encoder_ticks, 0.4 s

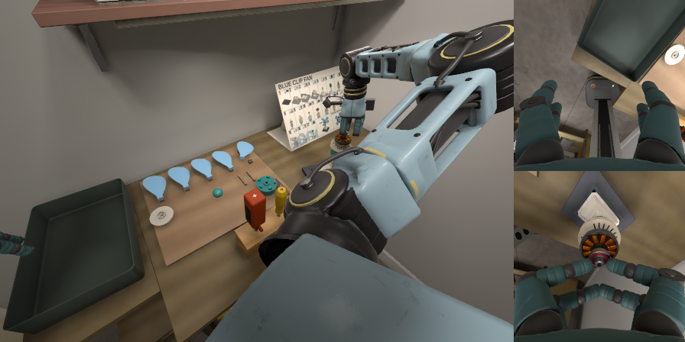R joints 45 131 -78 82 111 -82 42, 72 -707 1015, -25 0 -97, -2 -100 1, 15, tips 19 -15 109, 19 16 109, -19 5 107, -19 -5 107. L joints 106 18 -92 76 -76 96 -31, 509 47 1079, 0 0 -100, 0 -100 0, 112, tips 19 66 131, 19 -66 131, -19 -66 131, -19 66 131. Torso joints 700. Base. Head -62 45. Camera 90 -73 1403, 33 -62 -71, -88 -47 0
2561,3540,1164,2977,3311,1114,2527,15,19,-15,109,19,16,109,-19,5,107,-19,-5,107,3252,2249,1001,2915,1183,3143,1696,112,19,66,131,19,-66,131,-19,-66,131,-19,66,131,700,0,0,2048,1343,2559

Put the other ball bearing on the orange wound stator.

2564,3526,1143,2977,3305,1134,2532,0,19,-4,101,19,-1,97,-19,-7,98,-19,6,98,3252,2247,1001,2913,1183,3144,1696,112,19,66,131,19,-66,131,-19,-66,131,-19,66,131,700,0,0,2048,1343,2559
